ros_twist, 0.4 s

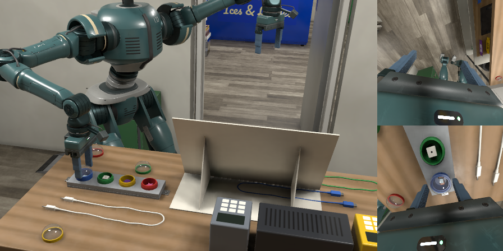R 394 -459 829, -1 -1 -100, 54 -84 0, 59. L 500 290 1095, 0 0 -100, 0 -100 0, 110. Base. Camera 1387 -964 1492, -65 62 -43, 69 73 1

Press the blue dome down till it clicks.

right_twist: {linear: {x: 0.000, y: -0.001, z: 0.065}, angular: {x: 0.00, y: 0.00, z: 0.00}}
right_gripper: {position: 0.059}
left_twist: {linear: {x: 0.000, y: 0.000, z: 0.000}, angular: {x: 0.00, y: 0.00, z: 0.00}}
left_gripper: {position: 0.110}
cmd_vel: {linear: {x: 0.000, y: 0.000}, angular: {z: 0.000}}
